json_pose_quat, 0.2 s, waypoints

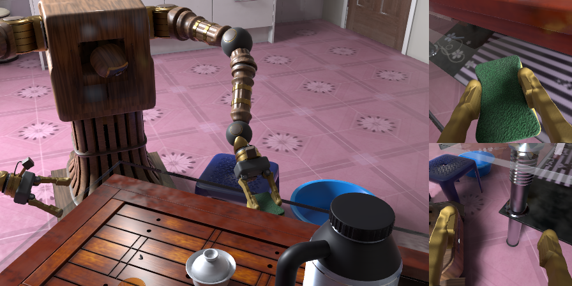R 399 -194 410, 20 90 -40, 92 -31 -25, 100. L 730 285 487, 85 0 -53, 0 -100 0, 44. Camera 1572 -175 1188, -82 31 -48, 36 93 0
{"right": {"position": [0.399, -0.194, 0.410], "rotation": [0.400, -0.717, -0.428, -0.377], "gripper": 0.100}, "left": {"position": [0.730, 0.285, 0.487], "rotation": [0.000, -0.875, 0.001, -0.485], "gripper": 0.044}}

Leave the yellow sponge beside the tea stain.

{"left": {"position": [0.729, 0.285, 0.484], "rotation": [0.000, -0.874, 0.001, -0.486], "gripper": 0.043}}
